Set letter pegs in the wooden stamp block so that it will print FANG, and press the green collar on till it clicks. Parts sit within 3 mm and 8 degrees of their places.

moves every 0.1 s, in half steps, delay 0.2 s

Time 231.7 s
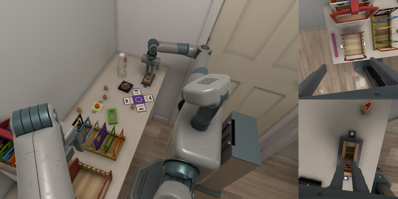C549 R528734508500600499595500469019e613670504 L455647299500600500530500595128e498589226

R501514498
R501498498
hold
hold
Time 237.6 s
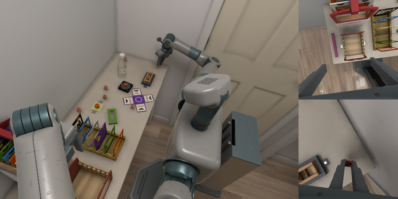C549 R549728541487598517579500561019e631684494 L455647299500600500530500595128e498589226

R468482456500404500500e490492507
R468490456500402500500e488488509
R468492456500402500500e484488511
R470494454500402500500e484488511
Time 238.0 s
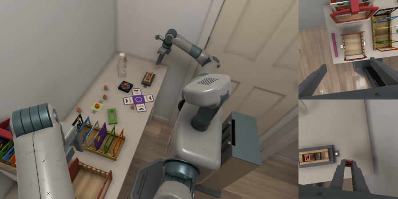C549 R545722535482598509544500590019e630683495 L455647299500600500530500595128e498589226

R470496454500402500500e479482514
R470496454499402502500e475480516
R470494454499402502500e471476518
R472494454499402502500e468476519
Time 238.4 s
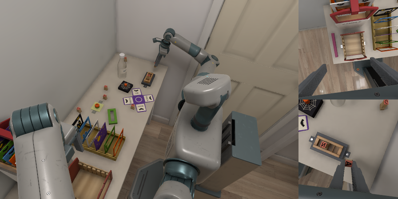C549 R540722528480598499492500600019e627680497 L455647299500600500530500595128e498589226

R472494454500402500500e464470521
R474494455500402500500e457468523
R474494455500404500500
R476498459500408500500
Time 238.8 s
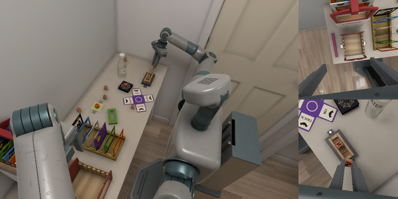C549 R535721521483598488442500582019e622676500 L455647299500600500530500595128e498589226

R478504463500416500500
R485516471499436502500
R490524480499456502500
R495522486499476502500
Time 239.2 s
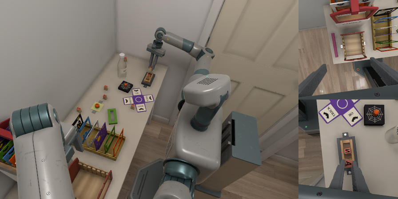C549 R531722515491598482410500545019e616671503 L455647299500600500530500595128e498589226

R498512493500488500500
R501502496
hold
hold
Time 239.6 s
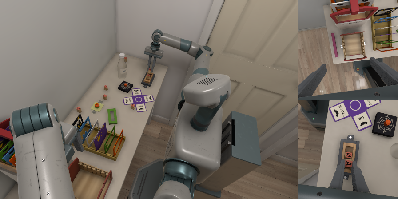C549 R530725513494598480405500531019e615670503 L455647299500600500530500595128e498589226

R501498498
R501502498
R504506498
R502510497
R502512497
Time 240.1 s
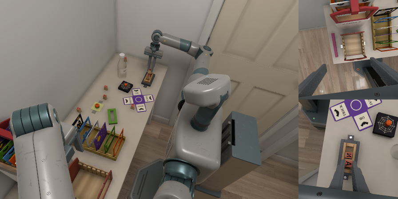C549 R530726513494598480405500531019e615670503 L455647299500600500530500595128e498589226

R502512497
R501512498
R501512498
R501512498
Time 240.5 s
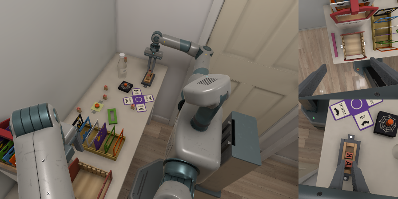C549 R530728513494598480405500531019e615671503 L455647299500600500530500595128e498589226

R501512498
R501512498
R502512497
R502512497
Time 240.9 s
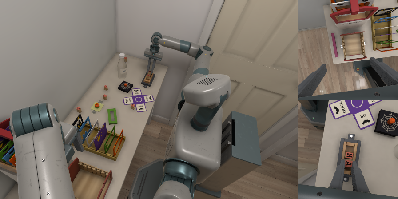C549 R530730513494598480405500531019e616671503 L455647299500600500530500595128e498589226

R502512497
R501512498
R500512497
R501512498
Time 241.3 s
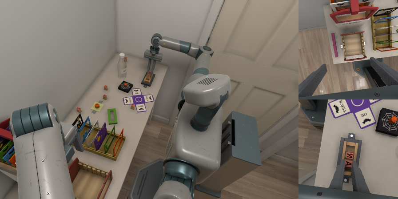C549 R530732513494598480405500531019e616671503 L455647299500600500530500595128e498589226

R501512498
R501512498
R501512498
R501512498
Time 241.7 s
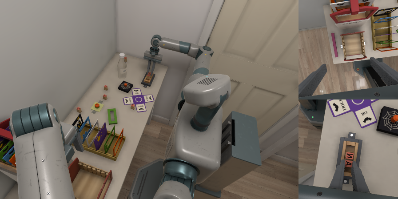C549 R530735513494598480405500531019e616671503 L455647299500600500530500595128e498589226

hold
R501498498
hold
hold
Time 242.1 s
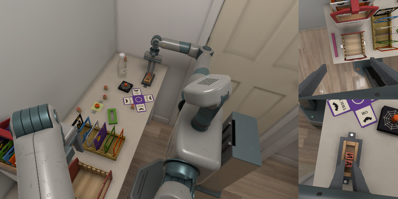C549 R530735513494598480405500531019e616670503 L455647299500600500530500595128e498589226

hold
hold
hold
R502498497500500500513
hold
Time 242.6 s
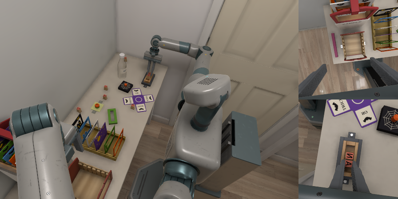C549 R530735513494598480405500531019e616671503 L455647299500600500530500595128e498589226

hold
hold
R501492498
R502474501
R500452500
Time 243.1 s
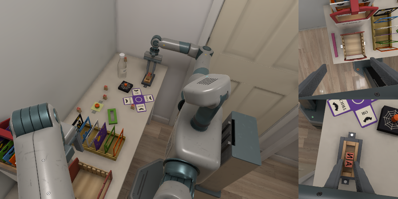C549 R530735513494598480405500531032e616671503 L455647299500600500530500595128e498589226

R493426482503500500500
R484418452506500499500
R469434411510502497500
R458460377510504497503
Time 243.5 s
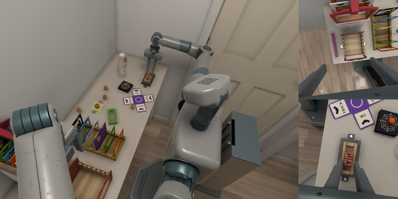C549 R529726512494598481405500531032e615670503 L455647299500600500530500595128e498589226

R449482356511504496500
R446494346510504497500
R444500342510504497500
R446502340508504496500e395440518
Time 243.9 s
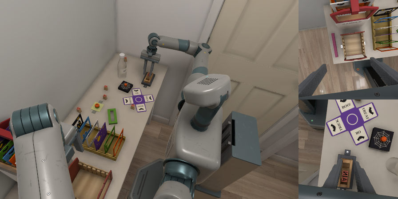C549 R522721492495599488405500533035e609665506 L455647299500600500530500596128e498589226

R446502340508504496500
R446502340508504496503
R446502340510504497500
R447508342510504497500e317414489
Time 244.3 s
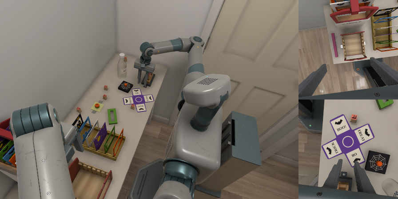C549 R513722468497600494406500535038e591655509 L455647299500600500530500595128e498589226

R450518351508504496500
R458530370505504496500
R471542405504502498500
R484546442
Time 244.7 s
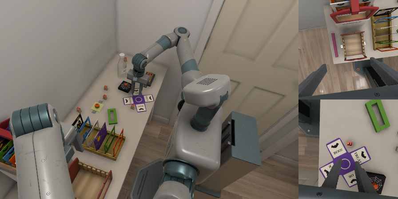C549 R504724445500600500407500537038e562643506 L455647299500600500530500595128e498589226

R495534471
hold
hold
hold
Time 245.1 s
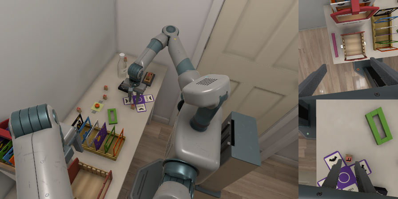C549 R502730438500600501407500537038e551643504 L455647299500600500530500595128e498589226

hold
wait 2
R502500501
hold
R502500501
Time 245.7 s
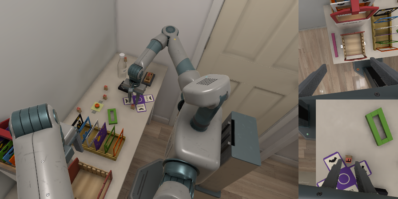C549 R502730437500600500407500537038e551643504 L455647299500600500530500596128e498589226

hold
hold
R502524501
R502546501
R502558501e483526499
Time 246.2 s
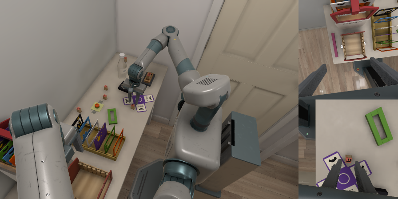C549 R502731438500600500407500537038e551643504 L455647299500600500530500595128e498589226

R502554501
R500536500
hold
hold
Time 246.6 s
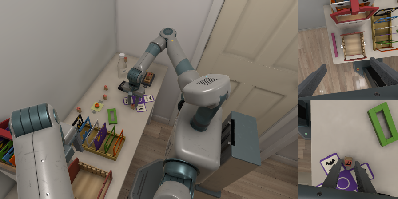C549 R502740438500600500407500537038e549647504 L455647299500600500530500595128e498589226

R503500500
hold
R503498500500500500463
hold
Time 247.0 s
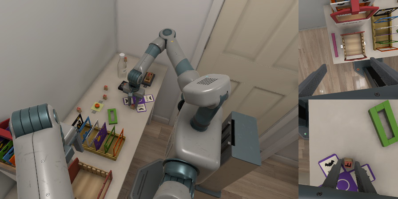C549 R502740438500600500407500537038e549648504 L455647299500600500530500595128e498589226

hold
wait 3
R501476498
R503450502
R508418519
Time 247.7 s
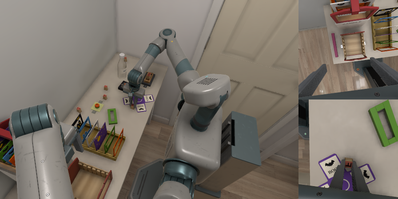C549 R502740438500600500407500537019e549648504 L455647299500600500530500595128e498589226

R517400543e576466513
R533412583500498500500e617490521
R546436618500496500500e652518525
R556464641
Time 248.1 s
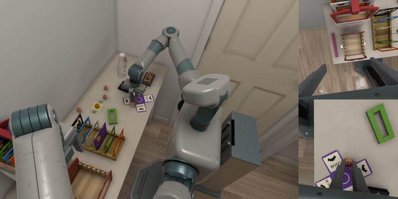C549 R503728442499600500407499537019e560643506 L455647299500600500530500595128e498589226

R561482654501496498500
R561492657501496498500
R562496660
R562498660503496500500
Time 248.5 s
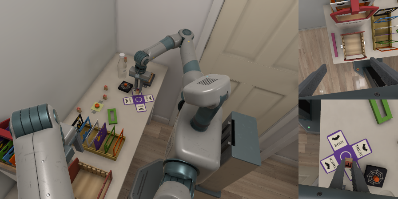C549 R511722463499600499406500535019e586653509 L455647299500600500530500595128e498589226

R563496661504496498500
R563496661504496498500
R562498660504496498500
R558500652
